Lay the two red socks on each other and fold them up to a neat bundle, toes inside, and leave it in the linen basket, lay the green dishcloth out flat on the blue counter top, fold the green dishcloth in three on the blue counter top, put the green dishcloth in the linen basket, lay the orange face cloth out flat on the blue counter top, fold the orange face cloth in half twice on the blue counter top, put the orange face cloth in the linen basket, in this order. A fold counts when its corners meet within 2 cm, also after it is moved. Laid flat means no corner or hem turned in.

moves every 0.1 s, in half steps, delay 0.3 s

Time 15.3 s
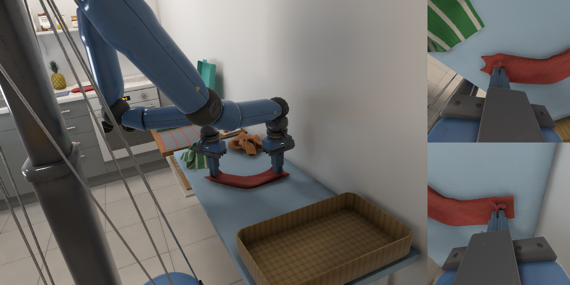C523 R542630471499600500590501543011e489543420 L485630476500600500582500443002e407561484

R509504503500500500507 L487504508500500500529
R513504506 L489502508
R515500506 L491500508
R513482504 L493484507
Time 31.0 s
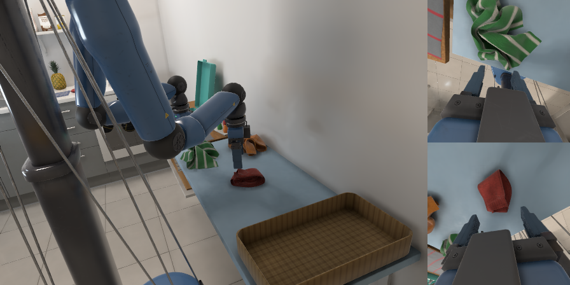C523 R508612467500600500487500401094e463558401 L458609513500600500550500413060e391558470

L502500502
hold
hold
R512516498500498500500
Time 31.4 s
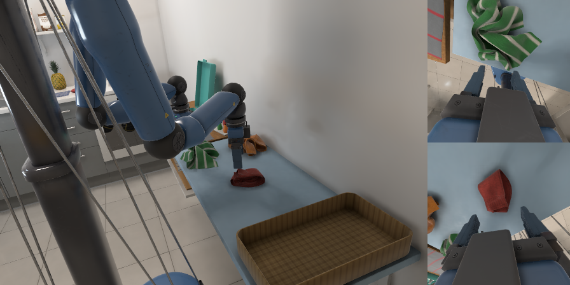C523 R508612467500600500487500401094e463558401 L458609514500600500550500413060e392558470

R524536498500496500500
R528552499500494500500
R524560500
R514558500502498500500
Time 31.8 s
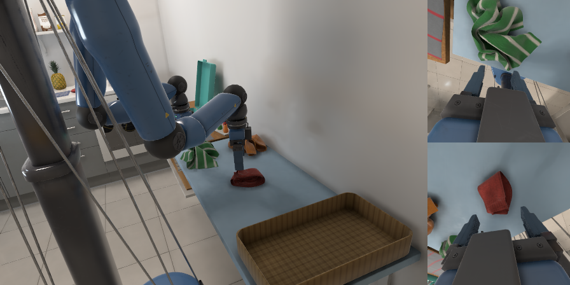C523 R511616467500600500489500401094e464558402 L458609514500600500550500413060e392558470

R504550499
R500538500
R498526500
R498512500
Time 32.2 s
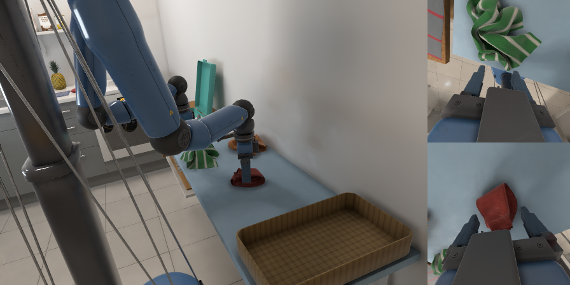C523 R514629467500600500491500400094e466557404 L459609514500600500550500413060e392558470

R500504500
hold
R500500500500500500460
R500498500500500500460
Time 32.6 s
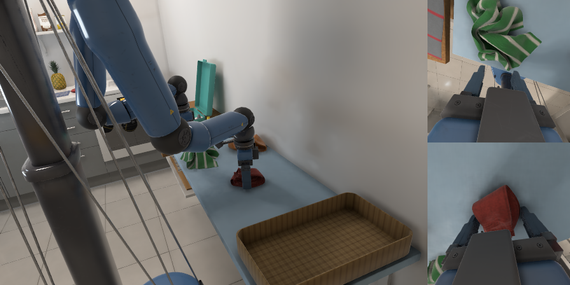C523 R514632467500600500491500400094e466557404 L458609514500600500550500413060e392558470

R500498500500500500460
R500500500500500500460
R500500500500500500490
R500500500500500500490
R500500500500500500490
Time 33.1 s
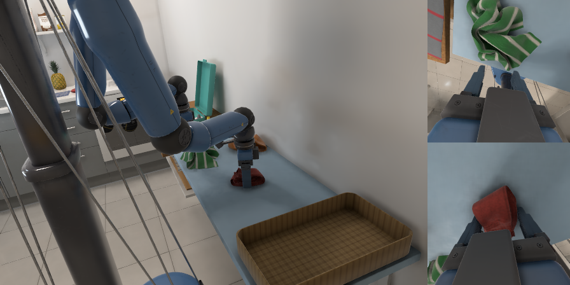C523 R514632467500600500491500400066e467557404 L458609514500600500550500413060e392558470

R500500500500500500490
R500498500500500500490
R498498500500500500490
R498500500500500500490
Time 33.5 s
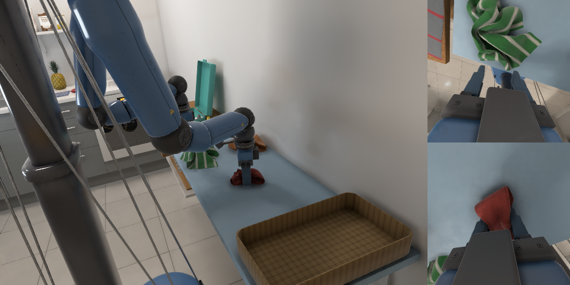C523 R514632467500600500491500400050e467557404 L458609514500600500550500413060e392558470

R500500498500500500490
R500500500500500500490
R500500500500500500490
R500500500500500500490
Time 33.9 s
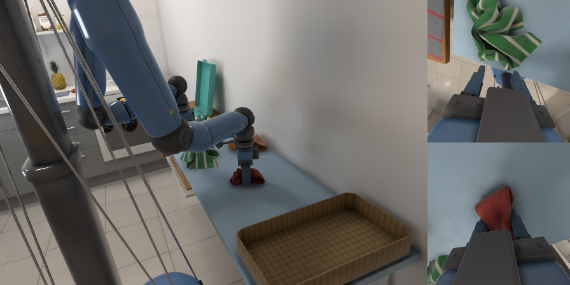C523 R514632467500600500491500400047e466557404 L458609514500600500550500413060e392558470

R500500500500500500490
R500500500500500500490
hold
R500500500500500500497
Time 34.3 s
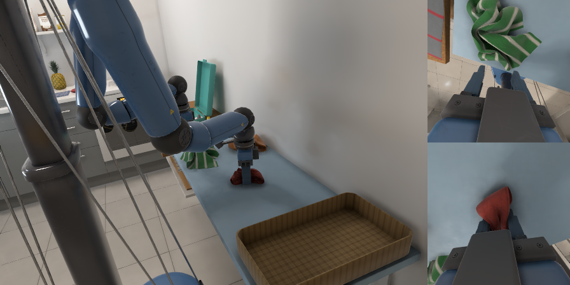C523 R514632467500600500491500400037e467557404 L458609514500600500550500413060e392558470

hold
hold
hold
R502486498500496500500
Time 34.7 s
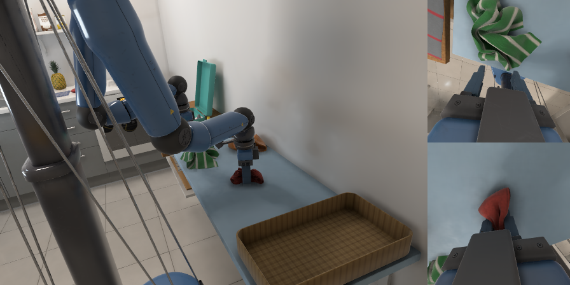C523 R514632467500600500491500400025e467557404 L458609514500600500550500413060e392558470

R505470493500494500500
R512452486500490500500
R519436479500480498500
R532430462499466496500
R546434446499454496500
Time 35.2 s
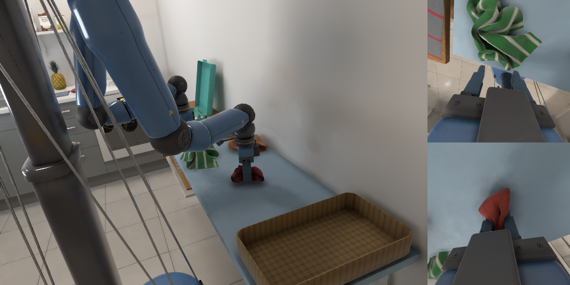C523 R515626465500600500496500400025e466557403 L458609514500600500550500413060e392558470

R560438433499442496500
R567446424497432494500
R572458419497426494500
R575470415495424495500
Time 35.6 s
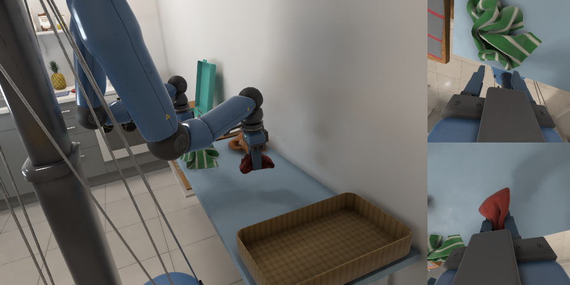C523 R525611454503600501529500404025e466558398 L458609514500600500550500413060e392558470

R577484414493422493500
R577496412491422493500
R578500410490420491500
R579500412492420491500
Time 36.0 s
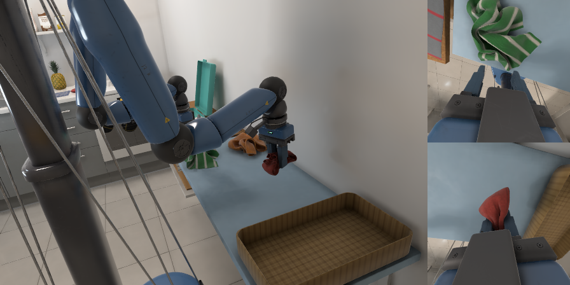C523 R541604436507600501577496436025e470558394 L458609514500600500550500413060e392558470

R579502412494420491500
R579504412494422489500
R573512417496434488500
R567526426498450490500
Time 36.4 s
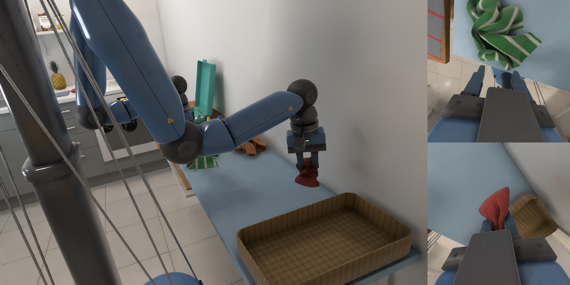C523 R559604416512599502599488491025e476557391 L458609514500600500550500413060e392558470

R558542436499468492500
R548554447499484494500
R534560462499494494500
R522560476499498496508
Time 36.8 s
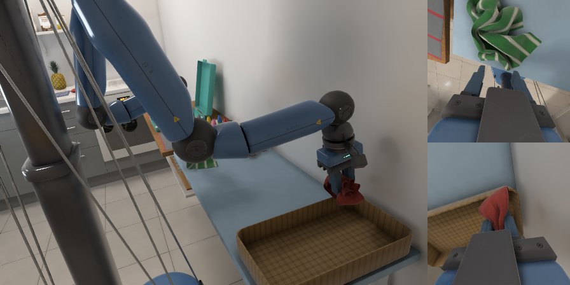C523 R574610400517598506594482530025e484554386 L458609514500600500550500413060e392558470

R510558488
R504552497500500498526
R500540498
R500524498500500500531
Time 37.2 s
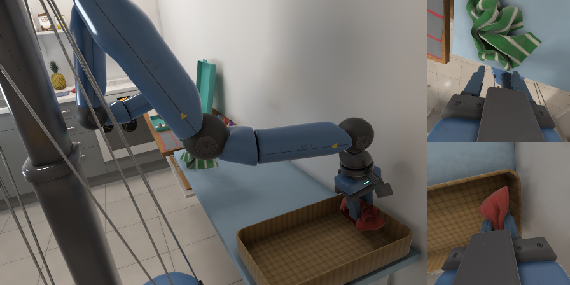C523 R579623393519598507592480533025e489552384 L459609514500600500550500413060e392558470

R498510498
R496502499
R494500499
hold
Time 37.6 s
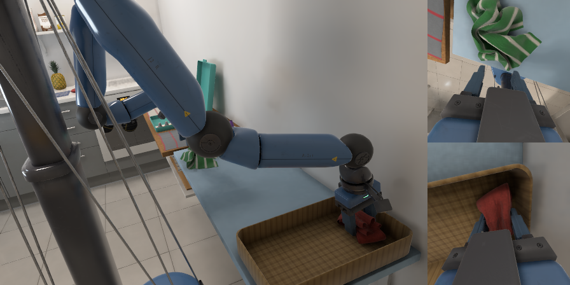C523 R579629393519598507592480533056e491551384 L458609514500600500550500413060e392558470

hold
hold
R498486498
R494470499
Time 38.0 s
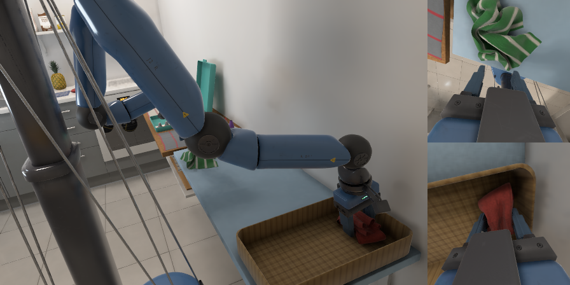C523 R578629393519598507592480533056e490552384 L458609514500600500550500413060e392558470

R490450500 L500500500
R484432503 L504500501500498500497
R477430520500502500500 L523506504500492500500
R465438546498504502500 L546512507500488500500
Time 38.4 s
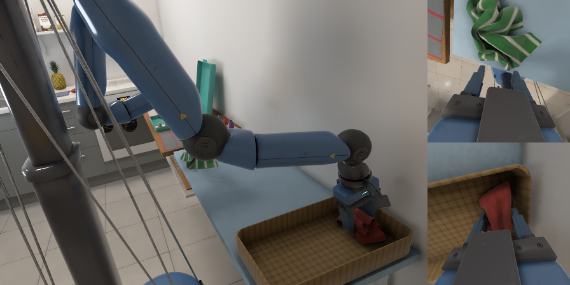C523 R577623393519598507592480533056e487553384 L459609514500600500550500413060e392558470

R455450574499506504500 L571518513500480500495
R449464596499506506500 L586522516498474500493
R443476607499508508500 L580520515498476500500
R441484611499508508500 L564514510500482498500
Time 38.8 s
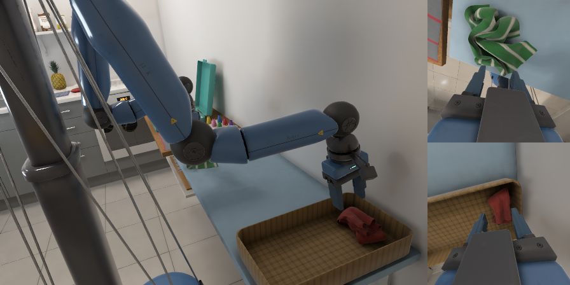C523 R570609402518598506593481531056e480556387 L468612515500600500558501419053e399560476

R439494611499508506500 L537508504502490498500
R437500610499508506497 L514502502500494500500
R437504610499508508500 L504500499
R437508612499508508500 L500498500500500498500
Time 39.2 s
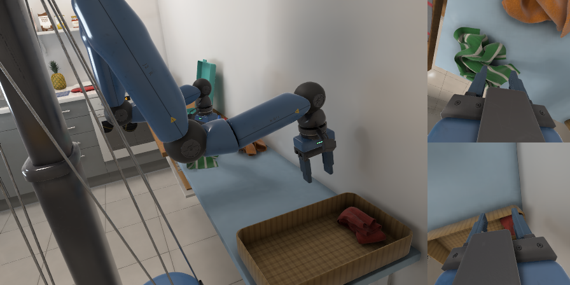C523 R557605426514599503596486525056e475557393 L482616518500600500569500428050e410561482

R440510613499508506500
R442508613499508506496
R441508611501508508500
R441510611501508508500 L500500500
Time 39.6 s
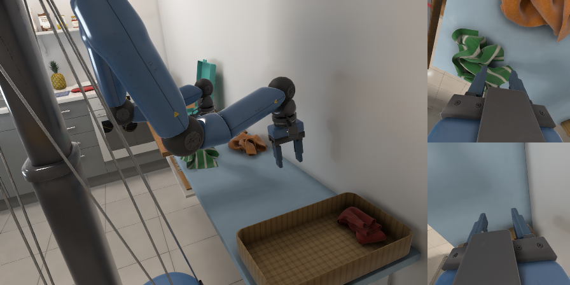C523 R543607450509600501598491519053e474556401 L483615518500600500570500428050e411561482

R443516607501508506500
R444520602501508506500
R449526594501508506500
R455526582501506506500
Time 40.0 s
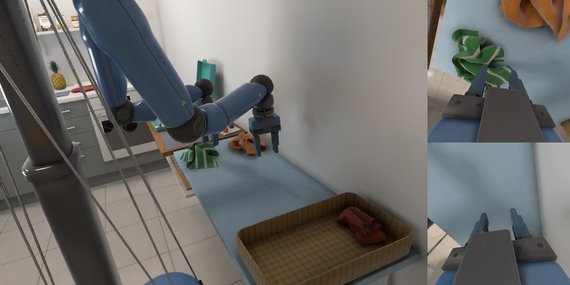C523 R530609474504600500599496513051e476552413 L483616518500600500570500428050e411561483

R467520560501504504500
R480514538500502502500
R489506518
R497500505
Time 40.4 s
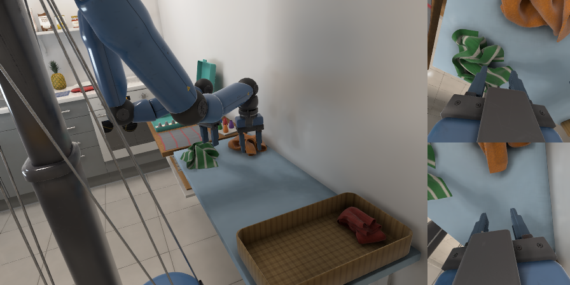C523 R520615492501600500600500508051e477545426 L483616518500600500570500428050e411561483

hold
hold
B499501500
B493504500
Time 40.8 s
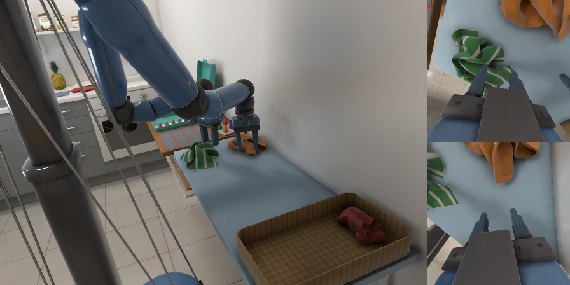C523 R519616495500600500600500508051e477544427 L483616518500600500570500428050e411561483

B483509499
B472514499
B464518499
B459520499
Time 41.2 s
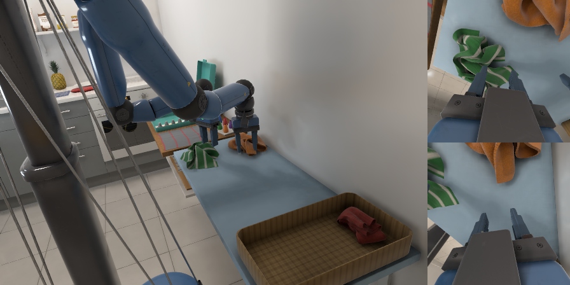C523 R516616495499600500600501508051e474544428 L480616518500600500570500428050e407561483

B460520498
B466518499
B475513499
B487507499
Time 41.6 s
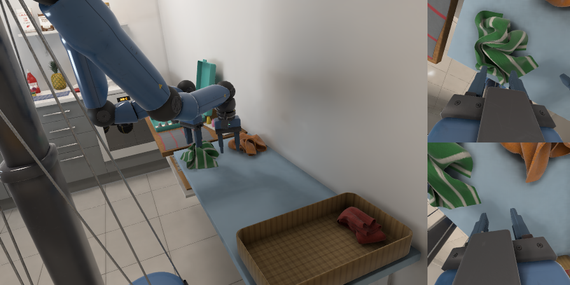C523 R496615497500600500600500507051e455544430 L460615520500600500569500428050e389561485

hold
hold
hold
hold
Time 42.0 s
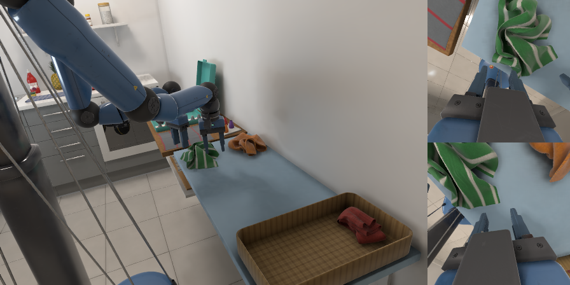C523 R488615498501600500600499507051e446544431 L452615521501600500569499428050e380561486

hold
hold
hold
hold
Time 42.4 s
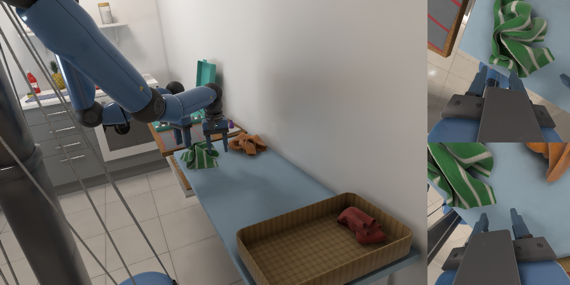C523 R490616497500600500600500507051e447544431 L454616521500600500569500428050e381561486

hold
hold
R485516509500498500486 L498516500500504500487
R468536517500496500480 L494536501500508500481
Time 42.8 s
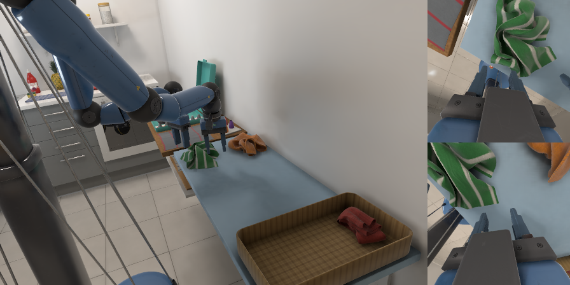C523 R489616498500600500600500507051e447544431 L453616521500600500569500428050e381561486

R470552515500496500500 L494554501500506500500
R480562511500496500500 L496562501500504500500
R491554506 L500554500
R498540502 L502540500
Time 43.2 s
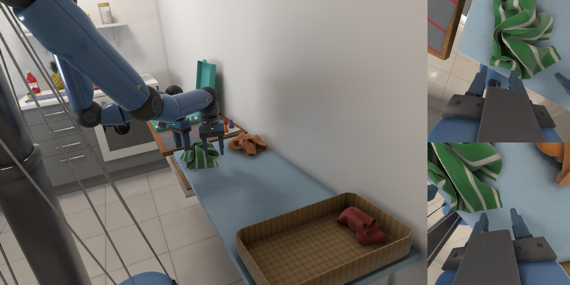C523 R484623500500600500600500509051e446543433 L452623521500600500566500425048e381561486

R500528500 L502528500
R500518500502500500488 L500518498502500500490
R498512498 L498512498500500500490
R495512497498500500490 L498512498498500502490
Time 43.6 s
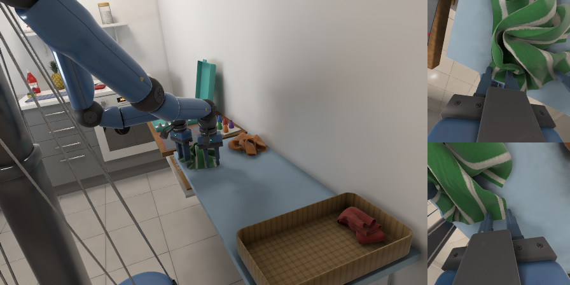C523 R483632501500600500599500510031e448538439 L453632521500600500566500425031e382561487

R491512495 L501512496498500502490
R489512496500500500495 L505512493500500502494
R483512495 L508512489498500502494
R483510495 L508512487498500502500
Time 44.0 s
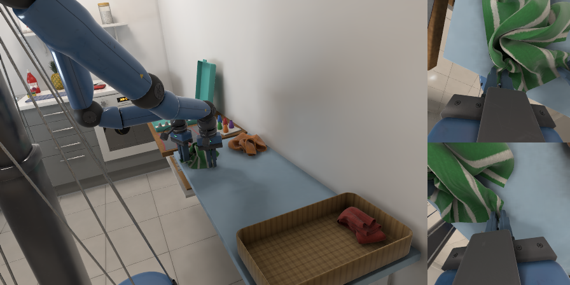C523 R483632501500600500599500510009e448537439 L453632520501600500566500425012e382561487

R487508496498500502500 L506510489
R493506495 L503508493
hold
L500508498498500502490
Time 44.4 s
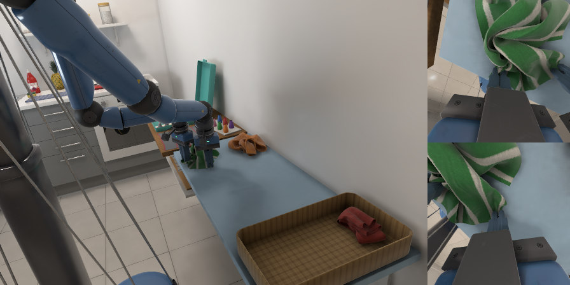C523 R480632501501600500599499510003e446540437 L455632519501600501566500425005e382561487

hold
hold
R501492492502508502500 L502492498500504500500
R506474485504520501500 L506476499502506498500
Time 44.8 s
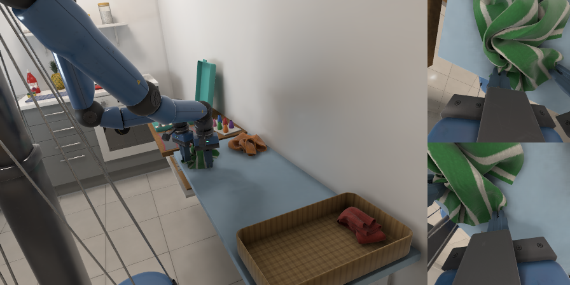C523 R480632501500600500599500510003e446541436 L455632518500600501566501425004e382561487

R514450475508532499500 L516452497503508493500
R519434466510540498500 L521432492507510491500
R527426453510544498500 L528424483507512491500
R537424443512546498500 L539424475507514491500
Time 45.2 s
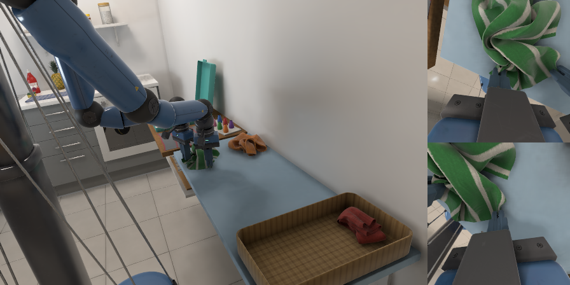C523 R481627498501600504600500496003e443547428 L457627518503600502563500422004e381561486

R543426438512546498500 L550428470507512491500
R548428435510544496500 L555430467507512491500
R550428433509544494500 L557430466507512491500
R547428431509544494500 L555430467505512491500
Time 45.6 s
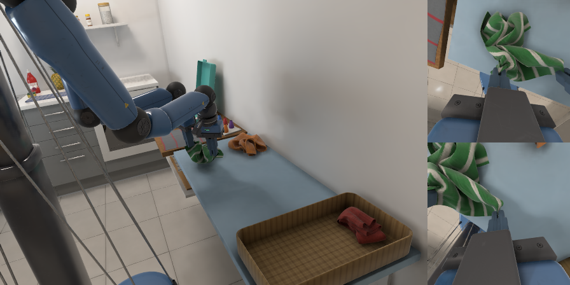C523 R488610486505599512593500463003e439554414 L465610513511599507555500417004e382561487

R546428432509544492500 L557428464504512489500
R546428432507544493500 L557428466504512489500
R545428430507544491500 L557428466504512489500
R546428432507544491500 L559430466504514489500
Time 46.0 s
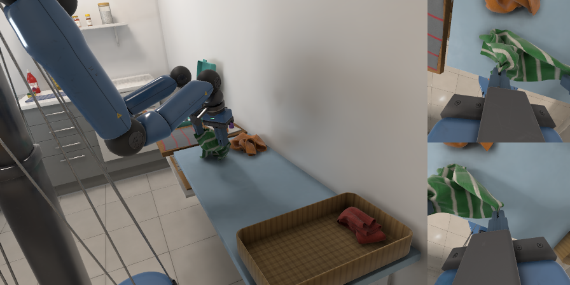C523 R499594472514598517576500435003e438557406 L477594506519598510547500412004e391561488

R546430436505542491500 L564430469504514489500
R549432439504540489500 L566432473504510489500
R559438454504532489500 L572438480504508489500
R573444474504522489500 L579444489504506489500
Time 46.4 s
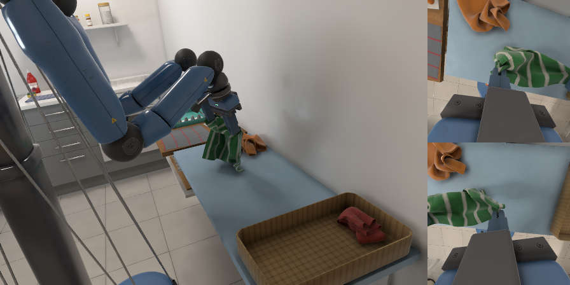C523 R509578457526595516550500414003e439557402 L491578498528595511538500408004e403559488

R586450492504512487500 L589450500504504487500
R594456505504504487500 L596456506504502487500
R599458510504500487500 L599458510506500487500
R599456510504500485500 L599458512506500485500
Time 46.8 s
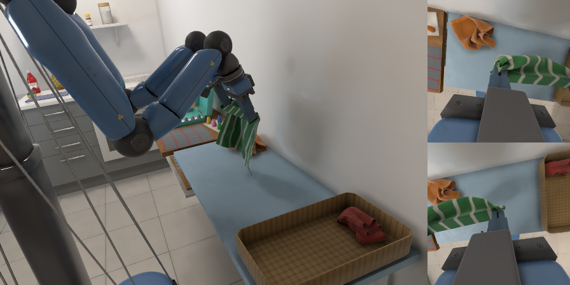C523 R525566450536592514534501406003e447554405 L508566496536592513534500406004e419553487

R593458509504500485500 L593460511504500485500
R586462508504500487500 L587462510504500487500
R566468505503500491500 L566470507505500491500
R543478503503500493500 L543480505503500493500
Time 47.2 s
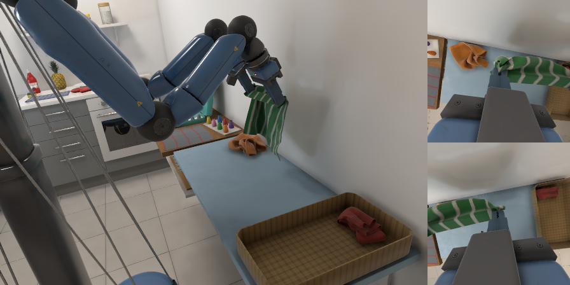C523 R547557453545588516534500406003e461547409 L530557498545588516534500406004e434545488

R523490502 L521490505
R506496501
R498498500500500498500
R498498500 L498500500
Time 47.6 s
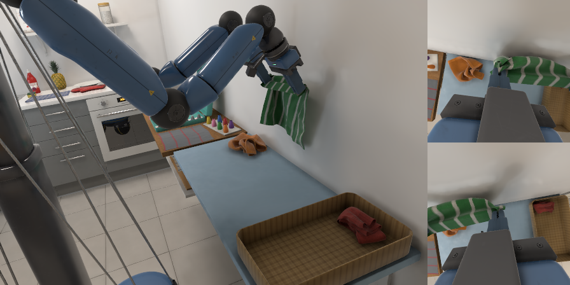C523 R558552454549585518534500406003e468543411 L541552499549585518534500406004e442539488

hold
hold
hold
hold
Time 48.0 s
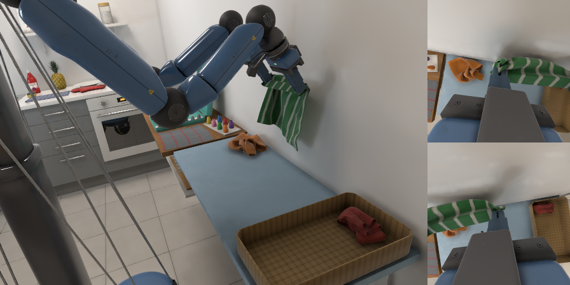C523 R557552454550585518534500406003e467543411 L541552499549585518534500406004e442539488

hold
hold
hold
R486492498502506502500 L487508494501510496500
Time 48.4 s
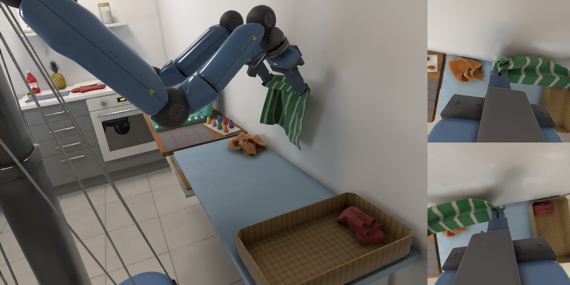C523 R558552454550585518534500406003e467543411 L541552499549585518534500406004e442539488

R471482499506512501500 L472518488503522493500
R449470500512518502500 L452532481502536489500
R429460502516524501500 L437542472501548484500
R421458503518528501500 L431546461501554482500
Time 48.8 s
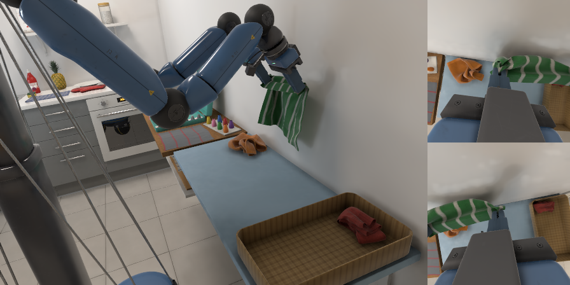C523 R555550454550585518530502405003e466544411 L539554498553584515527500404004e437543488

R423460502519530503500 L433546450499554484500
R433466501519528503500 L444546440498550486500
R441474502519526503500 L455546434498546488512
R453480500517524503500 L466538441497538492500
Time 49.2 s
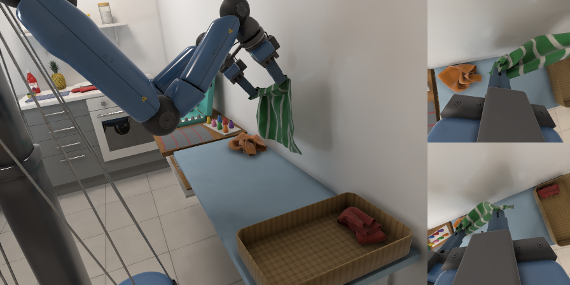C523 R539541454553583519510516402003e459548411 L524564489564576493489500401004e416555489

R465484500512518502500 L474530454497528494532
R478490502506510501500 L483516472497516496500
R490496502502504500500 L488504488500508498516
R496498501502502500500 L488498500500504500500
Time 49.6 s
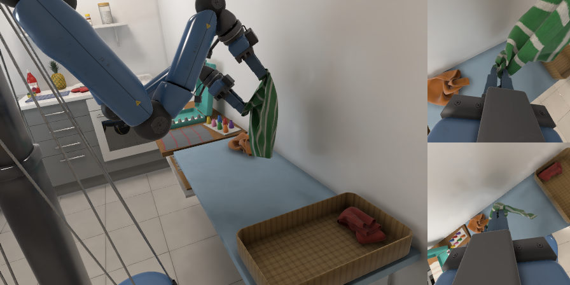C523 R528537454555581520493528404003e454550412 L516572477565571473461500408026e403559488

L485494507500502502512
L470488515500504500500
L455488522500506500517
L440490528500508500500
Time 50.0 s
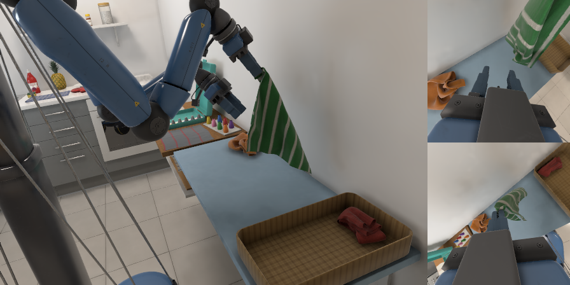C523 R526536454555581520491530405003e454550412 L513572476564571470457500410054e401559488

L434494531500510500511
L443514526500510500500
L458538517500510500500
R502500500 L475560508500510502500
